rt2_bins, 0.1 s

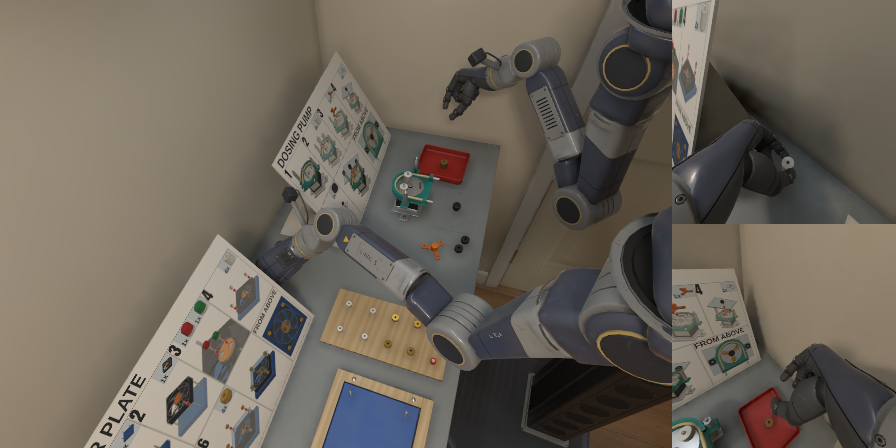R 371 -378 988, 35 24 -91, 57 -82 0, 15, tips 15 26 124, 15 68 126, 6 43 74, -10 40 66, -21 39 60. L 662 94 852, 53 -25 -81, -43 -90 0, 4, tips 15 -33 124, 16 -62 125, 7 -44 65, -10 -41 57, -22 -41 52. Base. Camera 263 444 1635, 30 -51 -81, -92 -39 -9

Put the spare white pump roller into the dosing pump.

0 128 128 128 128 128 128 217 128 128 128 128 128 128 128 128 128 128 128 128 128 128 128 114 124 132 128 128 128 255 128 128 128 128 128 128 128 127 127 128 128 128 128 128 128 128 128 128
